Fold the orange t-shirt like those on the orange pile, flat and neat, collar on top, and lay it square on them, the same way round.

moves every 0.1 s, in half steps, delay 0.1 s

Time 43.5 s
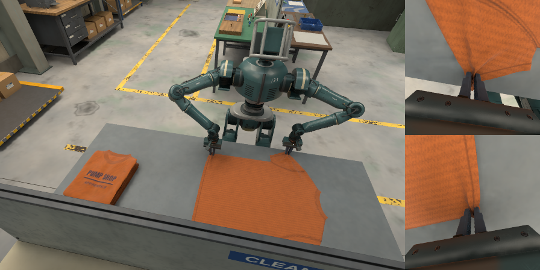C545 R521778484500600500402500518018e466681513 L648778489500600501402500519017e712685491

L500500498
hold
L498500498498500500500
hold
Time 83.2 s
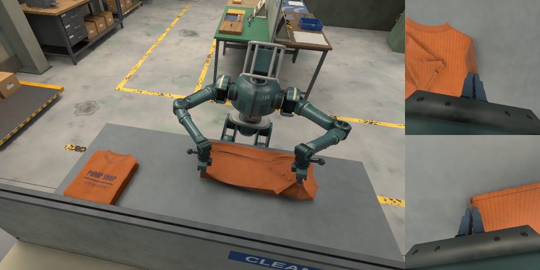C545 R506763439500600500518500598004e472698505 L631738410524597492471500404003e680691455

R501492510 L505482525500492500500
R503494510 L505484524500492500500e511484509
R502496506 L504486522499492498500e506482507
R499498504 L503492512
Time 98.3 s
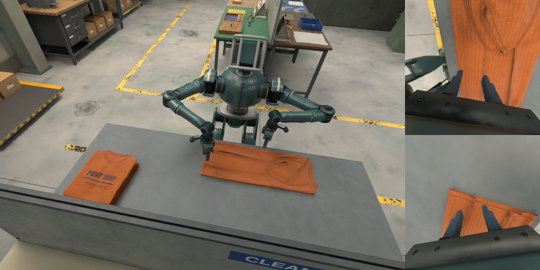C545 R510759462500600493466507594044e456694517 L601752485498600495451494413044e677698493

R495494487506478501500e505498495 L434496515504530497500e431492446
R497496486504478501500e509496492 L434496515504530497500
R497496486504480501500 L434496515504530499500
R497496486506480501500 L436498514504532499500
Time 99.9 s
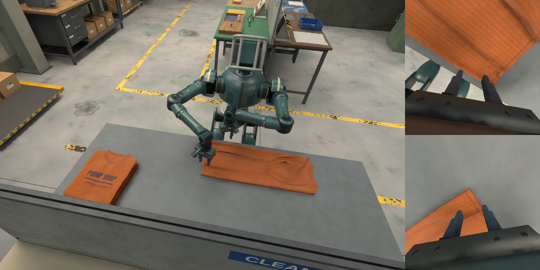C545 R508760452500600500413500550044e463696511 L542756499500600500401500485044e612700474

R500512490500478500500 L443516513500526500500
R500512492500476500500 L449516512500528502500
R499510494500476500500 L453516511500526502500
R499512494500482500500 L459518510498520502500
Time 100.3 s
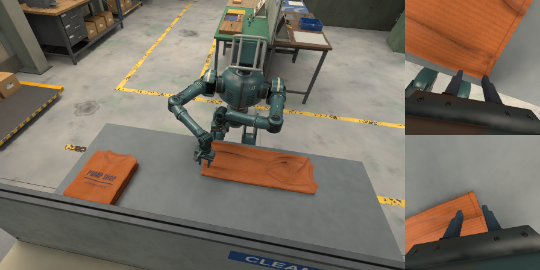C545 R508763450500600500406500533044e465698510 L530760502500600501400500506044e600702477

R499514494500486500500 L463520509498512500500
R499516496500488500500 L465524509500508500500
R500518498498490500500 L467528508500508500500
R502520498498488500500 L473530507500510502500
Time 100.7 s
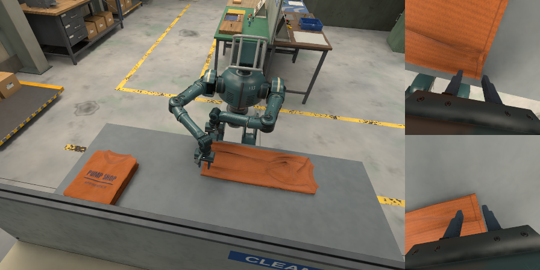C545 R507766449500600500403500524044e465700509 L522765504501600500401501514044e592705480

R502518498500488500500 L477528506500508502500
R500510498 L486518503500504500500
R500504500
L500500500
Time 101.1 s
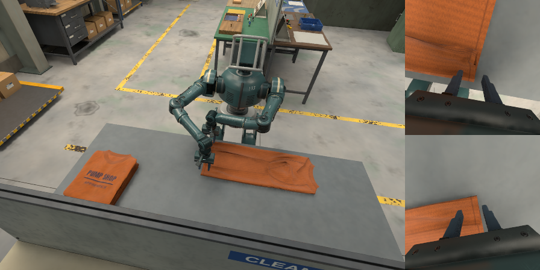C545 R508769449500600500402500519044e466701509 L519769504500600500402500518044e589707481

hold
R500502500 L500502500
R500508498500500498500 L504510501500500498500
R500518498499500494500 L507518503499500494500
R500520500499500494500 L507520503499502494500
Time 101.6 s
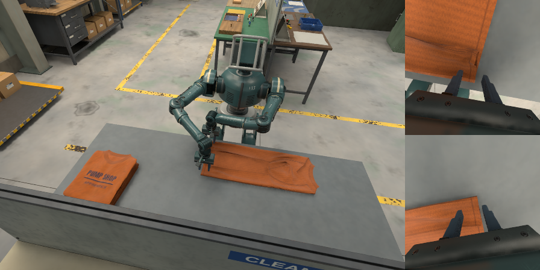C545 R508771448502600499402502519044e466702509 L519771505502600500402502518044e589707482

R500518500499500494500 L507518503499502494500
R502516500 L506516501
R500514500 L502516500
R500512500 L502514498
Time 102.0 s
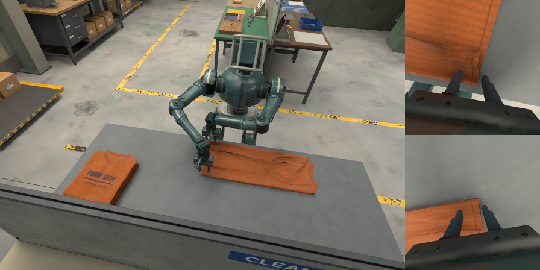C545 R508775448505600499402505519044e465704510 L521775505505600499402505519044e588709482

R500510500 L500510500
R500506500
hold
L500500500
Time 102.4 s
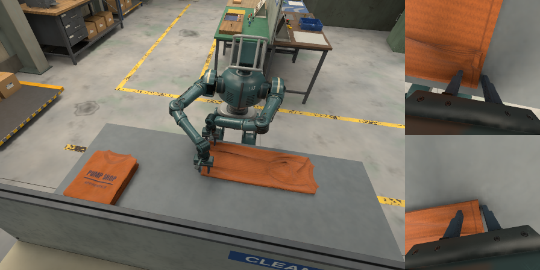C545 R508776448505600499402505519044e465705510 L521777505505600499402505519044e588710483

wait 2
R500502500 L500502500
R500506500 L500504500
R502508500 L500506500
R502506500 L500506500
R500506500 L502506500
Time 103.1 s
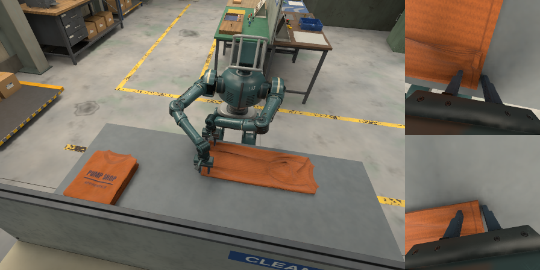C545 R508777448505600499402505519044e466706510 L521778505505600499402505519044e588710483

R500506500 L502506500
R500508500 L500506500
R500508500 L500506500
L500506500
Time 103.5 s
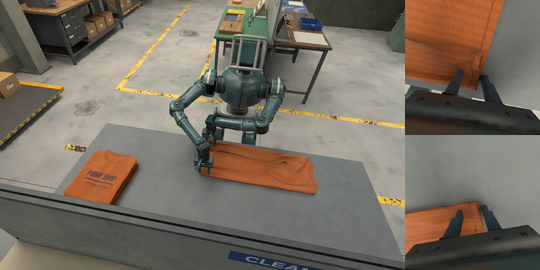C545 R508778448505600499402505519044e466706510 L521779505505600499402505519044e588711483

hold
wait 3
R500506500500500500460 L500504500500500500460
R498506500500500500460 L500504500500500500460
R498506500502500502460 L500504500500498500460
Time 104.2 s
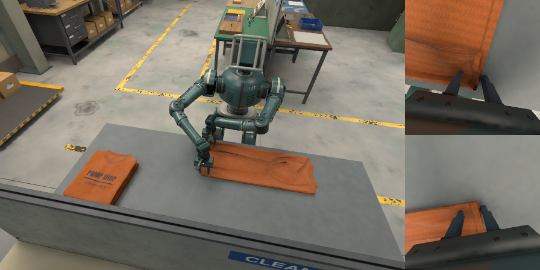C545 R509778448506600498402506518031e466706510 L521779505505600499402506519034e588711483

R496508503 L498506500500498502490
L498506500500500502490
R494508501 L498504500500500502491
L500506498502500500490
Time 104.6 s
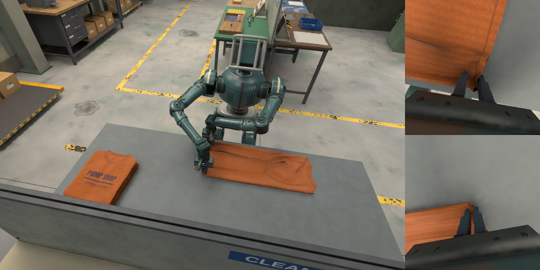C545 R508778448506600499402506518005e466706510 L521779505505600498402505519015e588711483

L500506498502500500493
L500506500500500500493
R498508500 L500506500500500500495
hold
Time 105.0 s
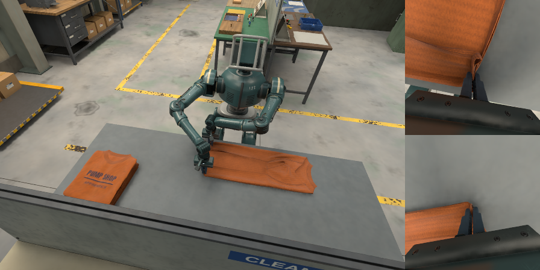C545 R508778448506600499402506518005e466706510 L521779505505600499402505519005e588711483

hold
R498506500 L500504500
L500504500500500500490
R498508500 L500506500
hold
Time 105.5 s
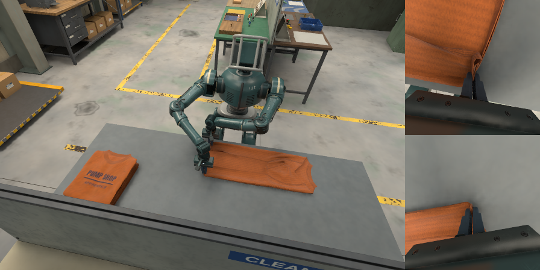C545 R508778448505600499402506518005e466706510 L521779505505600498402505519004e588711483

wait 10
R500504500 L502502500
R502502500500500500500 L504500499
R506498499 L507496497502500502500
R510492498 L510490498
R514486497 L514486497
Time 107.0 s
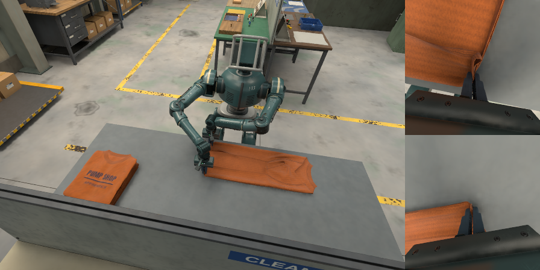C545 R509777448506600499402506519005e466706509 L522778504504600499402504518004e590710482

R516482497 L516482497
R516482497500500498500 L516480497500502502500
R518480497 L518480497
R520478496 L520478496
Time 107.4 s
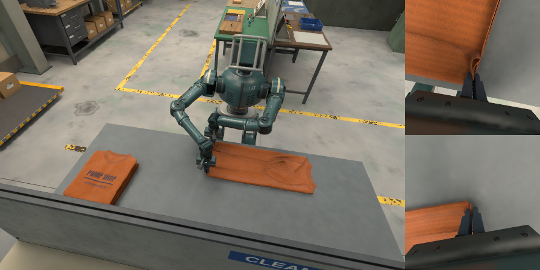C545 R512773448506600499402506519005e468704508 L525774504503600499402503519004e594708480

R521476494 L522476496
R525474493500500498500 L526474495500500502500
R529470494499500494500 L529470494501500504500
R535464493499500494500 L535464493503500506500
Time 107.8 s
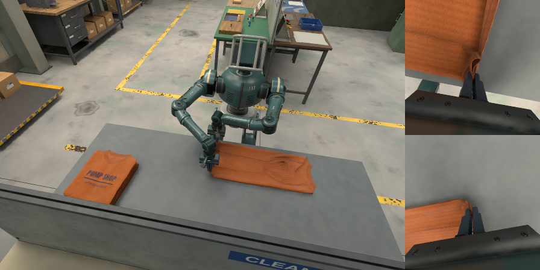C545 R518768446508600499402508518005e470702506 L530768503502600499402502519004e600704477

R543458492499500494500 L541460492503500506500
R547456491499500494500 L547456489501500506500
R547456491499500496500 L549454491501500506500
R547454491499500494500 L547456491501500504500
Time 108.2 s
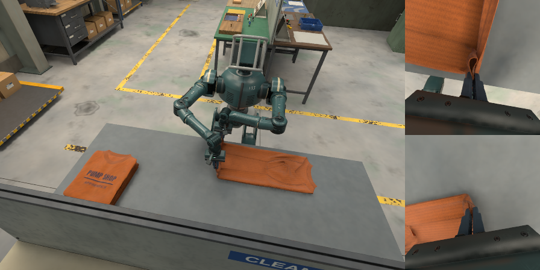C545 R527758445512599498402512518005e475698503 L540758501497600501402497519004e613700474

R547456491499500494500 L545458491501500504500
R541460492499500494500 L543458492501500504500
R541460492499500494500 L541460492503500506500
R541460492499500494500 L539460491503500506500
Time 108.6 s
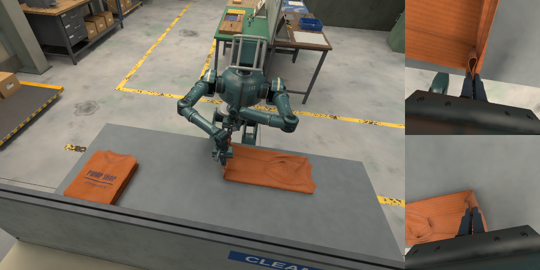C545 R537749443516599497403517518005e481695501 L550749499494600501402493519004e626695473

R541460492499500494500 L539462493501500504500
R539460493499500492500 L539462493501500504500
R537462493499500492500 L537462493501500506500
R539464491499500494500 L537462493501500506500
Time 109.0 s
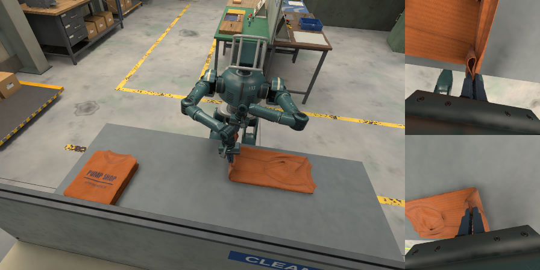C545 R546740441521598496404522518005e486692499 L559740497489599502402489519004e637692474

R539464493497500494500 L537464493501500506500
R537464493497500494500 L537466493
R535466493499500492500 L535466491501500504500
R535466493 L535466491503500506500
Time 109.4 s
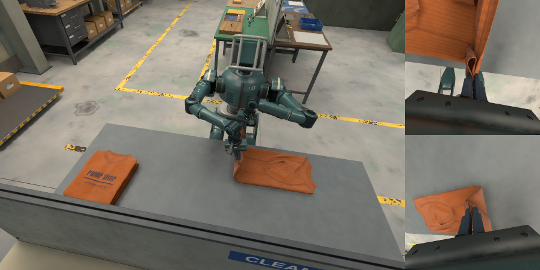C545 R555732439525597495405526518005e492689497 L567732496486599503403485519004e648690477

R535466491499500494500 L535468493503500506500
R537468493499500494500 L533468494501500504500
R535470493499500494500 L531470494501500504500
R533468494499500494500 L533470494501500504500
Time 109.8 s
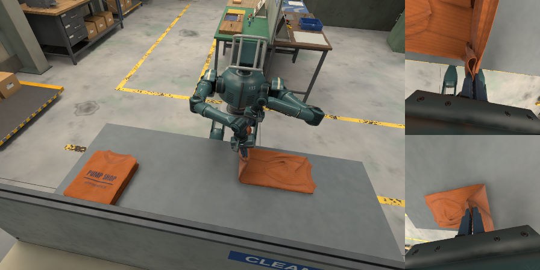C545 R563724438530595495406530518004e499686496 L575725494482598504404481519004e658689481

R533470494499500494500 L533470494501500504500
R533472494499502494500 L531472494501500504500
R531472492497502494500 L531472494501500504500
R531470492497500494500 L531472494501500506500
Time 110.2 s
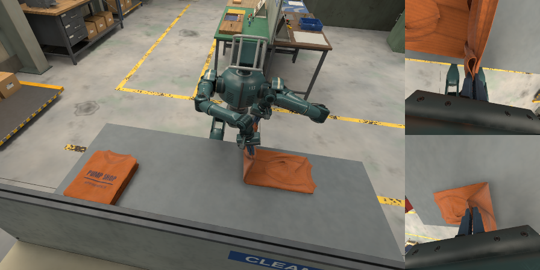C545 R570718436534594494408534518004e506683496 L582718493479598504404478519004e666688485

R531472494 L529474492
R531474494499500496500 L529476492501500504500e533494524
R529476494499500494500 L528478495501500504500
R518486497 L516486499501500504500
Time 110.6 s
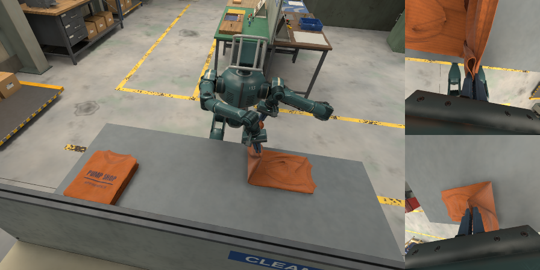C545 R577711435537593493409537517004e514680496 L589712492475597505405475519004e673688491

L504494499
hold
hold
hold
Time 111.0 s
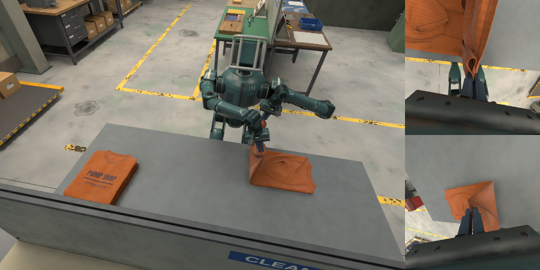C545 R578710435538592493409538517004e514680496 L590711492474597505405474519004e673688491

hold
R500500500
L500502498
hold
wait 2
